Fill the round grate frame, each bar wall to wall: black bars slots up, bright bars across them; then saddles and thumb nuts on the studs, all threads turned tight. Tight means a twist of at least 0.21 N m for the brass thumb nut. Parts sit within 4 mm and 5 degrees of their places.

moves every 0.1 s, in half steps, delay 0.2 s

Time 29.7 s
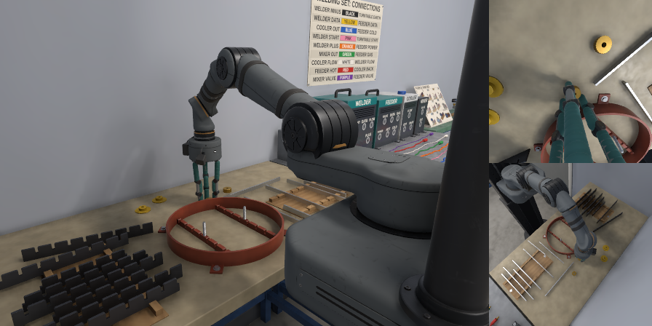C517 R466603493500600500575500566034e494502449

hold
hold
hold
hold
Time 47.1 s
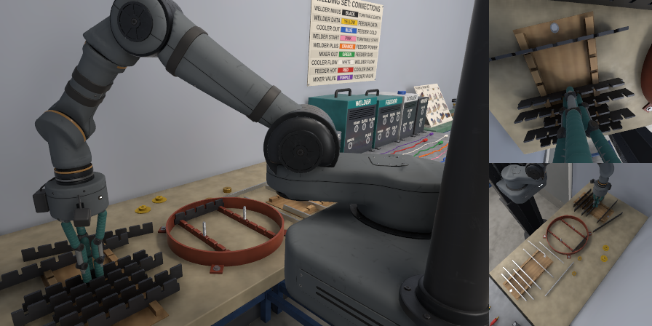C517 R419598391500600500532500595011e462485383

hold
hold
R500476500
R501452502
R512432516
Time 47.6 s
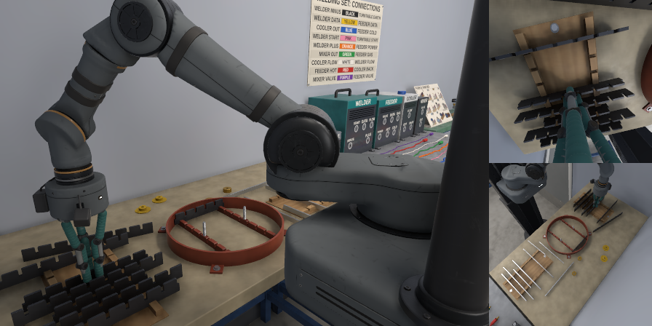C517 R419598391500600500532500595011e462485383

R525428535
R543454559500500500500
R559484579
R562500586
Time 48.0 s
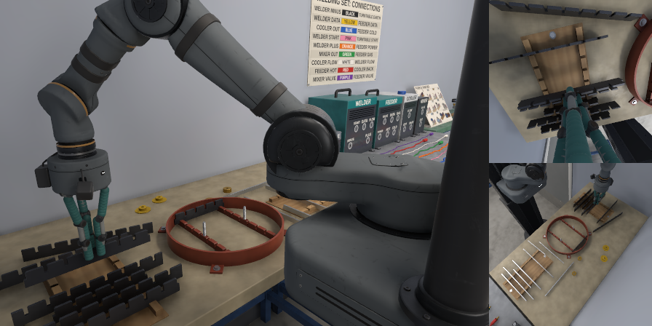C517 R422585395500600500532500595011e469477385

R562500586
R564498585
R562498586
R563498588
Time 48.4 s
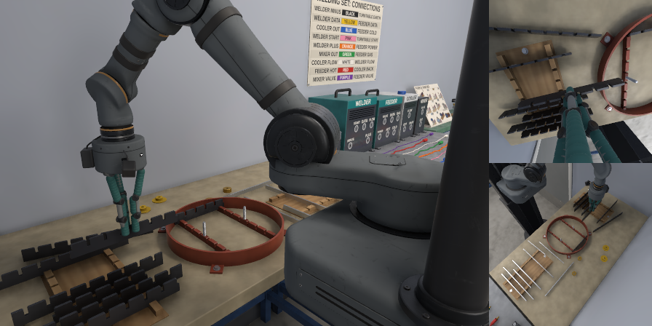C517 R435584413499600500532500595011e478472396

R563498588
R564498585
R564498585
R562498586
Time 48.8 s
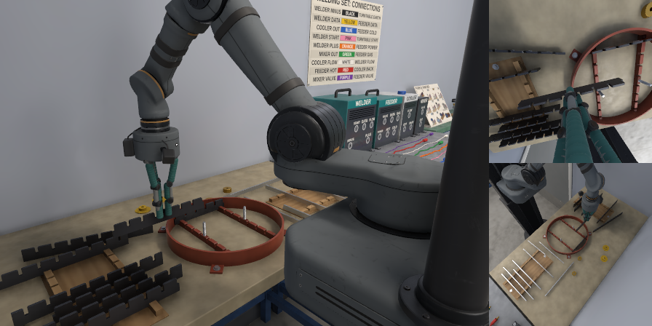C517 R449583432500600500532500595011e486471408

R561500584
R557506579
R549512568
R532522545
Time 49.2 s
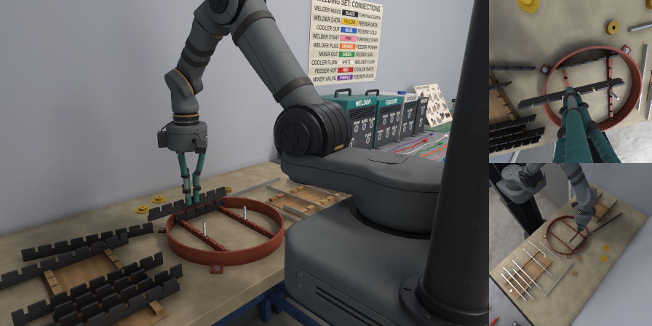C517 R463584451500600500532500595011e495471421

R513528518
R502518504
hold
hold
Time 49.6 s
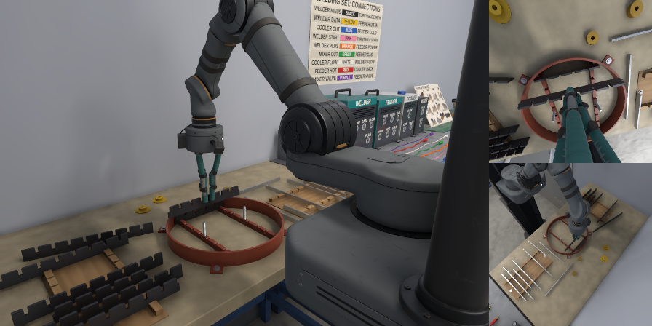C517 R470588462500600500532500595011e498474429

hold
hold
hold
hold
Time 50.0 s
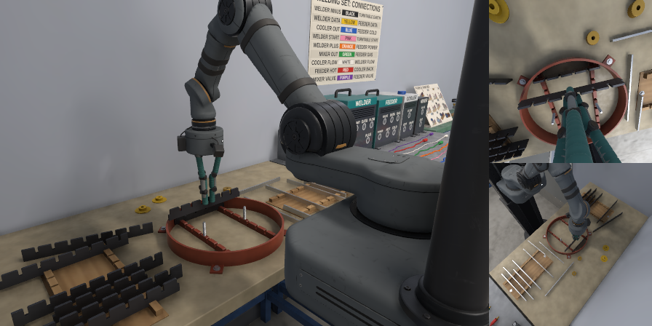C517 R470589462500600500532500595011e498475429

R502500499
R502504499
R502506499
R502506499
R502506499501500502500
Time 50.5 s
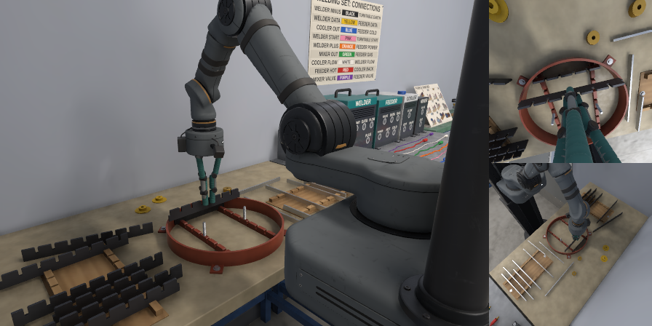C517 R471590462500600500532500595011e498475429

R502508499
R500508500
R500508500
R498508501
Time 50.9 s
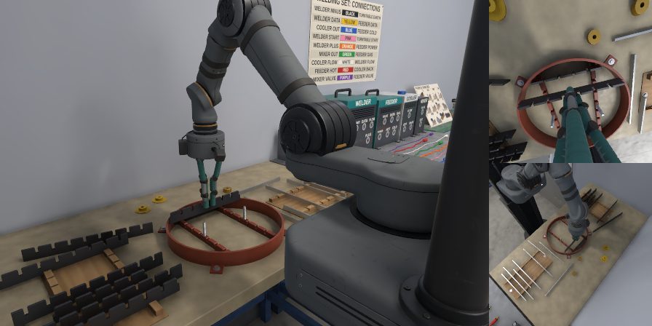C517 R471592462499600501532500595011e497475430

R498508501
R498508501
R499508503
R499508503
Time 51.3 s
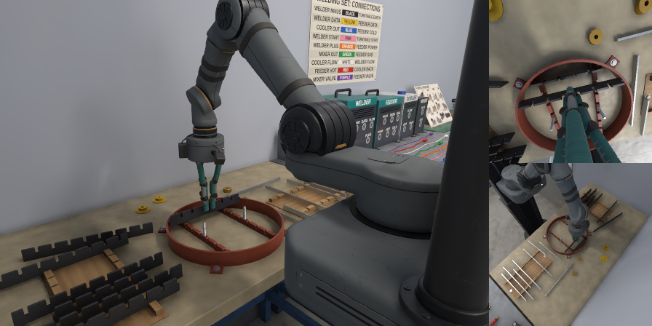C517 R471594462499600501532500595011e497477431

R500508500
R500508500
R500508500
R500510500
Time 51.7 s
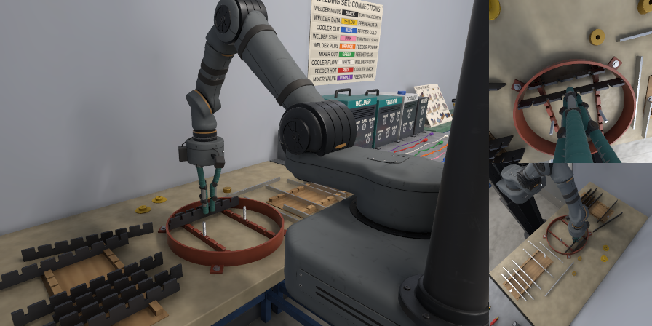C517 R470596462499600501532500595011e496478432

R500510500
R500508500
hold
hold
